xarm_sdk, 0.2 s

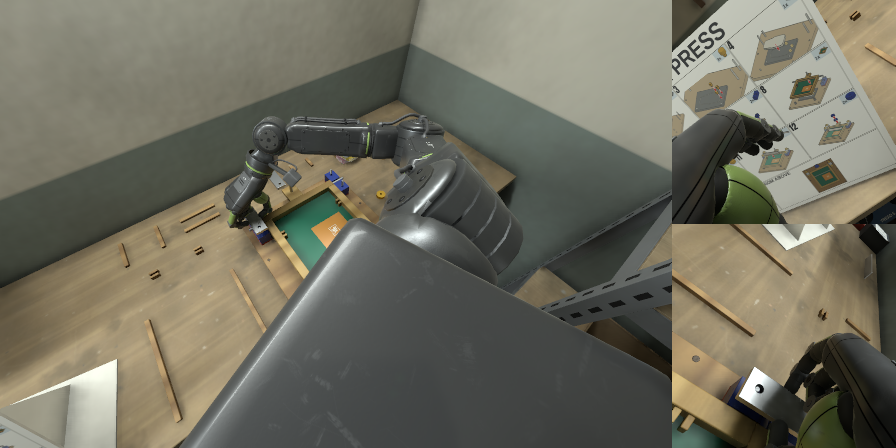R 413 -233 867, 0 2 -100, 33 94 2, 15, tips 17 26 107, 17 66 108, 6 45 63, -10 42 56, -22 41 51. L 331 357 969, -1 -1 -100, -91 42 0, 96, tips 15 12 123, 21 -106 124, 4 -106 125, -13 -107 122, -28 -104 102. Base. Head -57 57. Camera 59 -58 1383, 29 -45 -84, -84 -54 0
right.set_servo_cartesian([413.2, -232.7, 866.9, 179.0, -0.6, 160.8])
right.set_gripper_position(132)
right.move_thumb(17.2, 25.6, 106.8)
right.move_index(17.3, 66.1, 108.2)
right.move_middle(6.4, 45.1, 62.6)
right.move_ring(-10.1, 42.2, 56.2)
right.move_little(-21.7, 41.3, 50.8)
left.set_servo_cartesian([330.9, 357.4, 968.9, 179.9, -0.5, -114.8])
left.set_gripper_position(850)
left.move_thumb(15.0, 12.0, 123.1)
left.move_index(21.1, -105.7, 124.2)
left.move_middle(4.0, -106.2, 125.3)
left.move_ring(-12.6, -106.9, 121.5)
left.move_little(-28.2, -104.4, 102.2)
base.move(0.0, 0.0, 0.0)
head.move(-57.2, 57.4)

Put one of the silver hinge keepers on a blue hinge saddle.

right.set_servo_cartesian([413.8, -232.6, 862.1, 179.0, -0.6, 160.8])
right.set_gripper_position(5)
right.move_thumb(16.7, 33.6, 102.8)
right.move_index(19.5, 55.6, 103.9)
right.move_middle(6.4, 44.3, 63.2)
right.move_ring(-10.6, 41.7, 56.8)
right.move_little(-21.3, 41.3, 50.7)
left.set_servo_cartesian([330.9, 357.3, 968.9, 179.8, -0.4, -114.8])
head.move(-57.2, 57.3)
